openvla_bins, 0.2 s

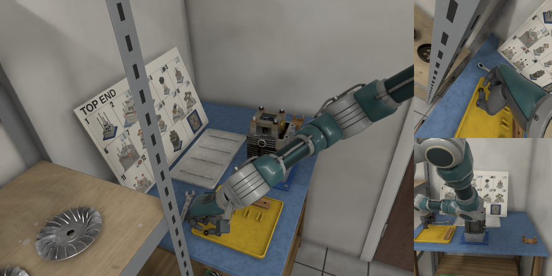R -2 245 763, 6 81 59, -91 -19 36, 6, tips 17 32 106, 18 62 108, 6 43 75, -10 40 66, -22 39 59. Base. Camera 1443, -10 -82 -57

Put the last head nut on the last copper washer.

129 133 131 128 128 128 16 128 128 128 128 128 128 128 128 128 128 128 128 128 128 128 128 128 128
